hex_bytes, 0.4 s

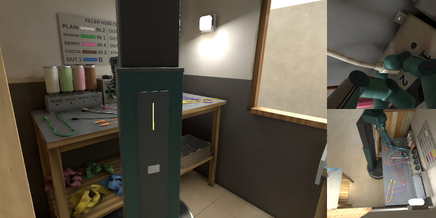R -329 250 1255, -26 90 34, -56 -43 71, 22, tips 0 29 106, 12 7 149, -13 8 150. Base. Camera 298, 0 25 97, 100 -1 0

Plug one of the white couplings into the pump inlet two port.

7FC7E97FB800800800E2B8008008009388B589B6C18C089A800800800
